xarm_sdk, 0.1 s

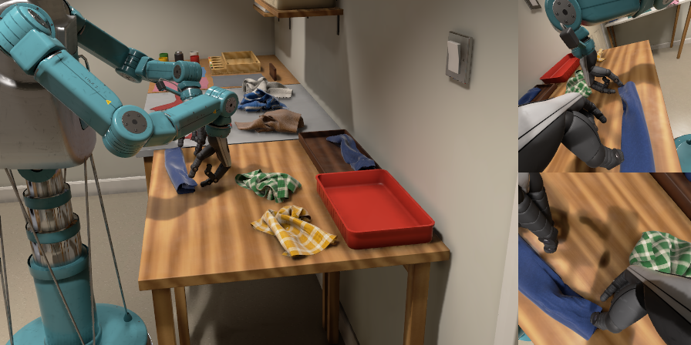R 416 -145 30, -72 0 -69, 69 7 -72, 13, tips 15 27 124, 15 67 125, 7 43 74. L 406 9 68, -34 -6 -94, -56 82 15, 36, tips 15 -11 124, 15 -82 125, 6 -44 74. Base. Camera 312 -1584 603, 17 91 -37, 98 -20 -3
right.set_servo_cartesian([416.0, -144.6, 29.8, -134.1, -3.0, 93.0])
right.set_gripper_position(117)
right.move_thumb(15.0, 26.8, 124.4)
right.move_index(14.8, 67.2, 125.3)
right.move_middle(6.7, 43.0, 74.2)
left.set_servo_cartesian([405.5, 8.7, 68.0, 170.9, -17.9, -142.8])
left.set_gripper_position(322)
left.move_thumb(15.0, -11.4, 124.3)
left.move_index(15.2, -81.7, 125.4)
left.move_middle(6.3, -43.8, 74.0)
base.move(0.0, 0.0, 0.0)

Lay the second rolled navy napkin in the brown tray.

right.set_servo_cartesian([424.2, -144.6, 32.8, -134.1, -3.0, 93.0])
right.set_gripper_position(116)
right.move_thumb(14.9, 26.1, 124.2)
right.move_index(14.7, 67.1, 125.3)
right.move_middle(6.6, 43.1, 73.7)
left.set_servo_cartesian([403.7, 12.2, 68.1, 170.5, -16.7, -139.9])
left.set_gripper_position(321)
left.move_thumb(15.1, -11.3, 124.4)
left.move_index(15.2, -82.1, 125.3)
left.move_middle(6.3, -43.8, 74.1)
